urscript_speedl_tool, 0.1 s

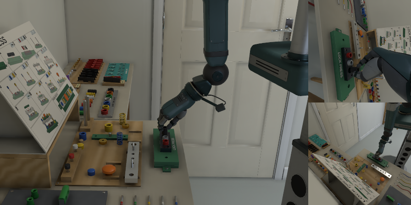R 50 493 1023, -25 88 40, -85 0 -53, 4, tips 15 34 124, 16 63 125, 7 45 63. Base. Camera 558, 1 37 93, 100 -3 0

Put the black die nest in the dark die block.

speedl(in_tool([0.013, -0.003, 0.026, 0.00, 0.00, 0.00]), a=5)
rq_move(255)
set_thumb([0.000, 0.000, 0.000])
set_index([0.000, 0.000, 0.000])
set_middle([0.000, 0.000, 0.000])
set_base([0.000, 0.000, 0.00])
